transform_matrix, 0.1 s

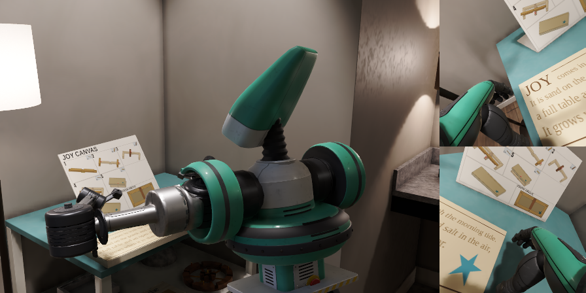R 609 0 51, -3 12 -99, 97 22 0, 89, tips 15 -5 124, 21 99 126, 4 99 126, -13 98 122, -28 99 105. L 489 391 51, 4 -11 -99, -94 -35 0, 88, tips 15 5 124, 21 -99 125, 4 -98 125, -13 -99 122, -27 -95 107. Base. Camera -789 701 676, 83 -51 -23, -53 -85 1
right matrix: -0.221 0.975 -0.031 0.609 0.968 0.223 0.119 0.000 0.122 -0.003 -0.992 0.051; gripper: 0.089; thumb: 0.015 -0.005 0.124; index: 0.021 0.099 0.126; middle: 0.004 0.099 0.126; ring: -0.013 0.098 0.122; little: -0.028 0.099 0.105
left matrix: 0.344 -0.938 0.037 0.489 -0.931 -0.346 -0.112 0.391 0.118 0.004 -0.993 0.051; gripper: 0.088; thumb: 0.015 0.005 0.124; index: 0.021 -0.099 0.125; middle: 0.004 -0.098 0.125; ring: -0.013 -0.099 0.122; little: -0.027 -0.095 0.107
base: 0.000 0.000 0.000

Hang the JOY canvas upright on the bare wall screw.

right matrix: -0.229 0.973 -0.031 0.608 0.966 0.231 0.119 0.002 0.123 -0.003 -0.992 0.026; thumb: 0.014 -0.005 0.124; ring: -0.012 0.099 0.122
left matrix: 0.353 -0.935 0.036 0.490 -0.927 -0.354 -0.120 0.389 0.124 0.009 -0.992 0.027; gripper: 0.089; thumb: 0.014 0.005 0.124; index: 0.021 -0.098 0.125; middle: 0.005 -0.098 0.126; little: -0.028 -0.098 0.105
